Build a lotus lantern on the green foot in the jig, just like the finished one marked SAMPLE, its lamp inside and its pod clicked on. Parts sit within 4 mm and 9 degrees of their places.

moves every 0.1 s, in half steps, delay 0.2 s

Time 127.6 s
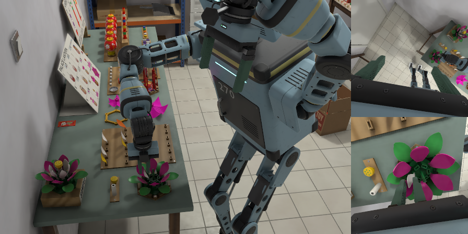C536 R471754508500600500599500514017e456671578 L525604426483598490447500585110e595596442

R487484604501500498503e484476601
R484508624e490488615
R484520622501502498500e498498617
R485528618e507506614
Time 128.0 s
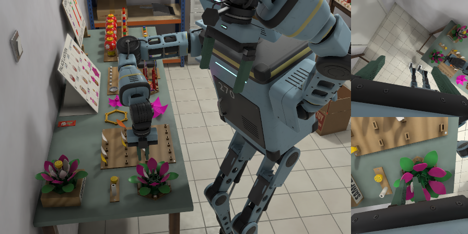C536 R469746521500600499599500514020e453665592 L525604425483598490447500585110e595596442

R487528610e515506607
R490526586e516504581
R494526562
R496514532
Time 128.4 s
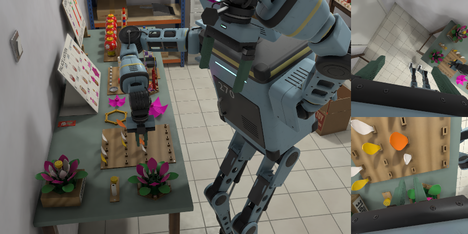C536 R465752549501600499599499514020e455666621 L525604426483598490447500585110e596596442

R497504510
hold
hold
R501516498
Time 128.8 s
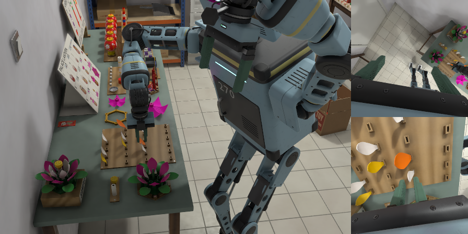C536 R465754555501600499599499514020e456667624 L525604426483598490447500585110e595596442

R499532498
R501534498498500499500
R500524500498500499480
R500514500
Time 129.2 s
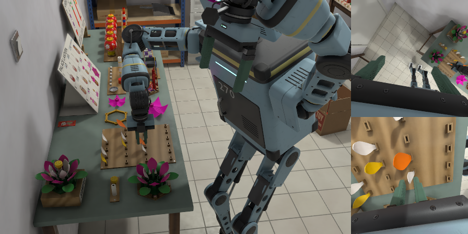C536 R465758554501600500599499514020e456669623 L525604426483598490447500585110e595596442

hold
hold
R500498500
R500484500
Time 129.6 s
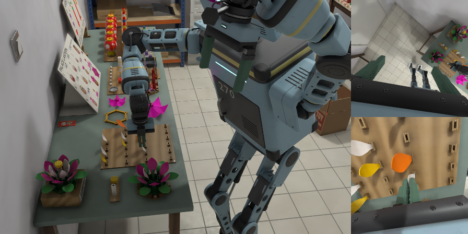C536 R465761554501600499599499514004e456670623 L525604426483598490447500585110e595596442

R501464498500506500500
R506438487500532500500
R509422473500560500500
R518426457502584501500e495504480
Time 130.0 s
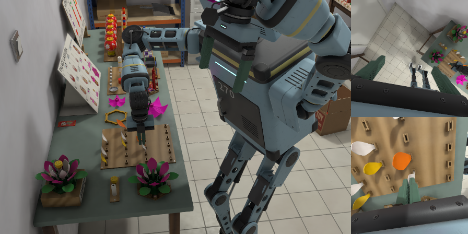C536 R465756554501600499600499509004e456669624 L525604426483598490447500585110e595596442

R526442443502600501500e495544465
R531458438500604500500e496568451
R530468435500600500500e495552441
R530472433500600500500
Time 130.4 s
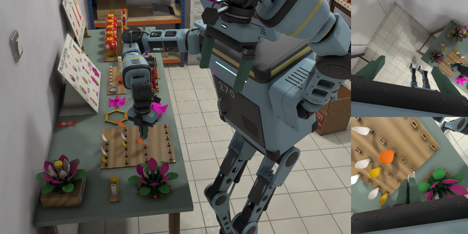C536 R470740542500600499579500439004e455674617 L525604426483598490447500585110e595596442

R533472430500602500500
R535484429501604498500
R536494427501602498500
R531524436500590500500
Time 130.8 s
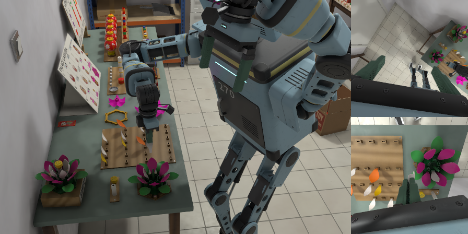C536 R477735527500600500516500401004e454679601 L525604426483598490447500585110e595596442

R523560450500574500500
R516576471500548500500e516540471
R505564489
R501540498
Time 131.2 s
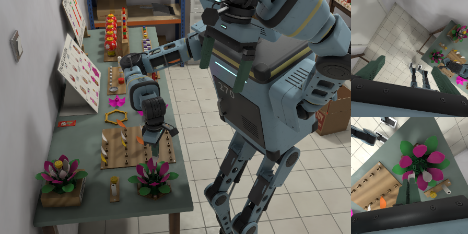C536 R482743517501600501465502406004e457685590 L525604426483598490447500585110e595596442

R501518502500500500500
R500504500
hold
hold
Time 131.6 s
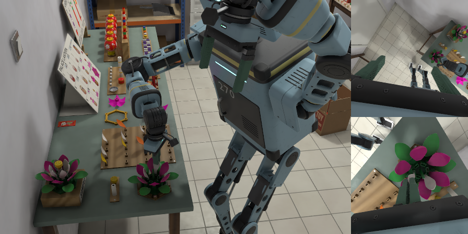C536 R482750517500600501462501408004e458689589 L525604426483598490447500585110e595596442

hold
R500502500
R500508500502498501500
R500514500
R500512500
R500506500
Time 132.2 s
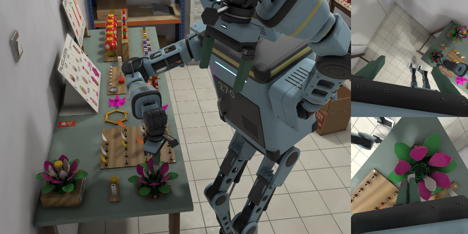C536 R482752516500600502463502407004e459690588 L525604426483598490447500585110e595596442

hold
hold
R500506500
R500512500500500500513
hold
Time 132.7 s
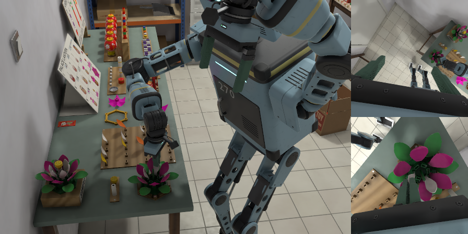C536 R482753516500600502463502407004e459690588 L525604426483598490447500585110e595596442

hold
R500500500
R500496500
R495470503500502500500
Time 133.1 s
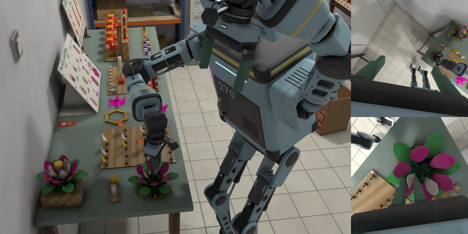C536 R482754516500600502463502407017e459691588 L525604426483598490447500585110e595596442

R483446508500506500500
R450452526498522499500
R418474544498538499503
R398492556500550500500
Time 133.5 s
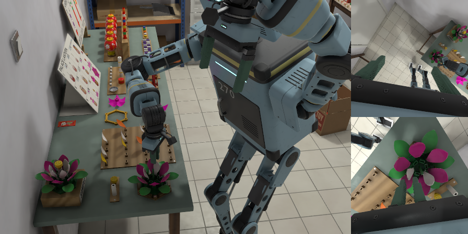C536 R478746519500600501456501410017e457687592 L525604426483598490447500585110e596596442

R396504557500556500500e495486567
R396512557500558500500
R396512555499558502500
R398512558499560502500
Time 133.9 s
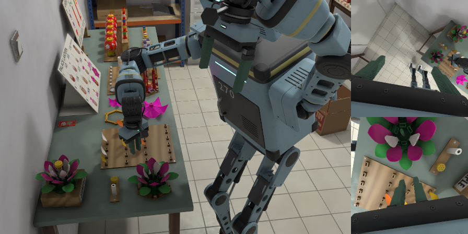C536 R458746529501600501428501431020e456685604 L525604426483598490447500585110e595596442

R398514558499558502500
R401518554499554502500
R409522548499548502500
R430526537499532502500
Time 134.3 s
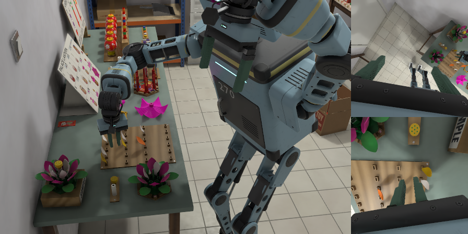C536 R433749543500600501404500472020e457684615 L525604426483598490447500585110e595596442

R456530526500514500500
R480520511
hold
R501500498499500502500
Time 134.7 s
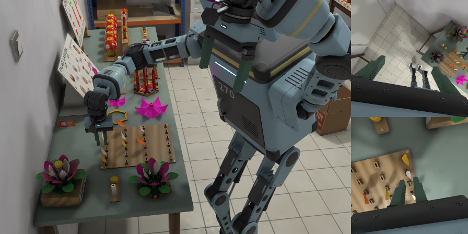C536 R423755549501600501401501487020e458686616 L525604426483598490447500585110e595596442

hold
hold
R498516499
R498532499498498499500
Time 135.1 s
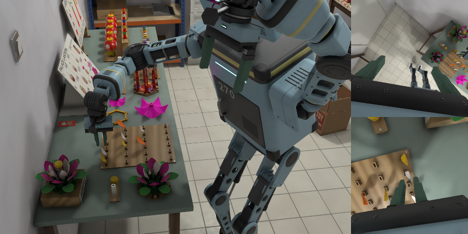C536 R423755549500600500401500487020e458686616 L525604426483598490447500585110e595596442

R500534500
R500524500500500500480
R500512500500500500500
R500504500
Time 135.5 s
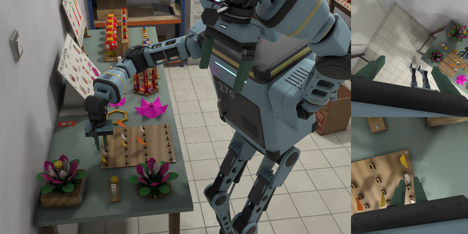C536 R423761549500600500401500486018e458689615 L525604426483598490447500585110e595596442

hold
R500498500
R500486500
R501468496
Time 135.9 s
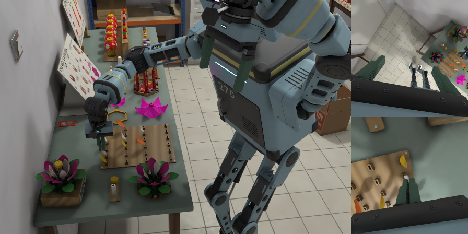C536 R423761549500600500401500486004e458689615 L525604426483598490447500585110e595596442

R519446482500492500500e492472500
R541434463500482500500
R563436442500466500500
R579448428500454500500
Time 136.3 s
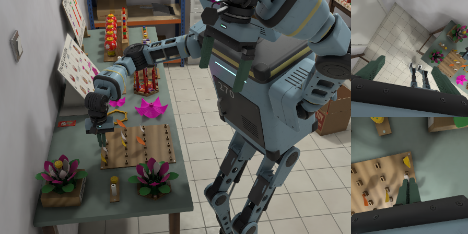C536 R427751545500600499402500480004e457684615 L525604426483598489447500585110e596596442

R587454422502448501500
R589458420502448501500
R590460418500448500500
R587460420500448500500
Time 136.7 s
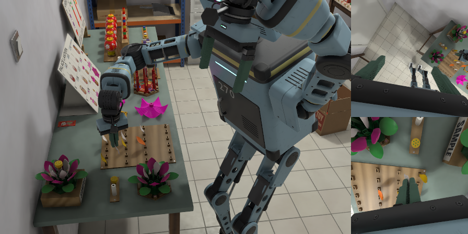C536 R442742531499600500413499450004e456682608 L525604426483598490447500585110e595596442

R589462420501448498500e500484421
R589466420501448498500e504482416
R587490422500452500500
R582520426498458499500
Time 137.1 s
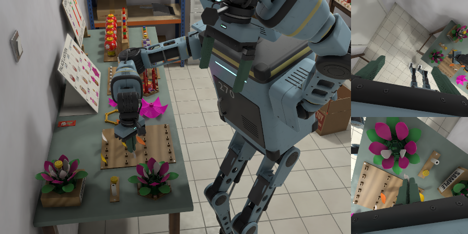C536 R464732511500600500443500418004e456679588 L525604426483598490447500585110e595596442

R552558452498472499500
R522584479
R505580497500498500500
R499556502
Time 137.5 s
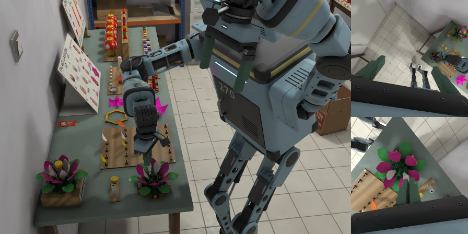C536 R476740501500600500461500408004e459682577 L525604425483598490447500585110e595596442

R500528500
hold
hold
hold
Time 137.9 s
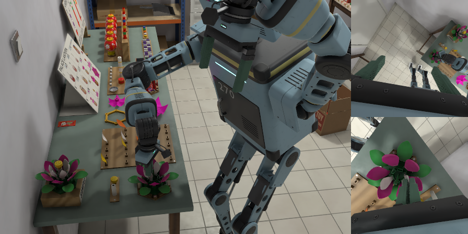C536 R476750501500600499462500408004e461688576 L525604426483598490447500585110e595596442

R499502502500504500500
R499504502500506500500
R499510502
R500514500500502500500
R500510500
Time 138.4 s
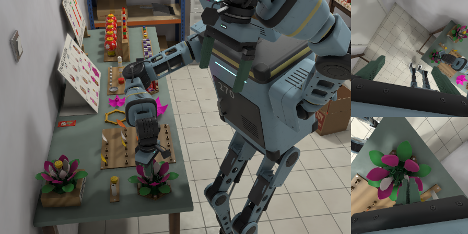C536 R476751501500600499459499409004e461689576 L525604426483598490447500585110e595596442

hold
R500500500
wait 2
R500506500
R500512500500500500513
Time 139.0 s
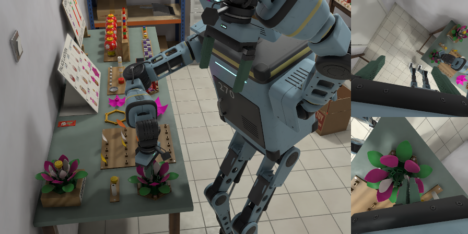C536 R476753501500600499459499409004e461690576 L525604426483598490447500585110e595596442

hold
hold
hold
R500496500
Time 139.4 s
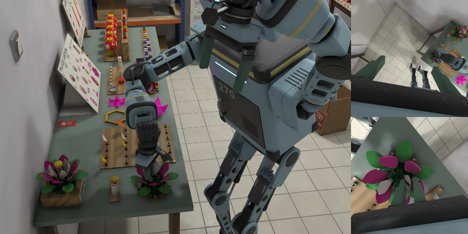C536 R476754501500600500459500409017e462690576 L525604426483598490447500585110e595596442

R499470504
R493442513500504500500
R478440546500518500500
R462460583502530501503
R452486603502540501500e479486602
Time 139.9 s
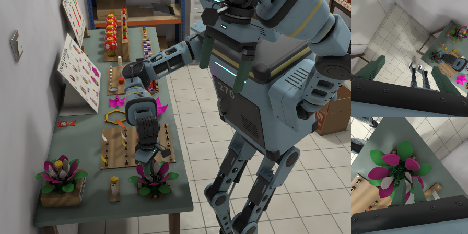C536 R475748502500600499458499409017e460687578 L525604426483598490447500585110e595596442

R449506608500546500500e488492609
R449516608501548498500
R449518607501546498500
R449518607502546499500
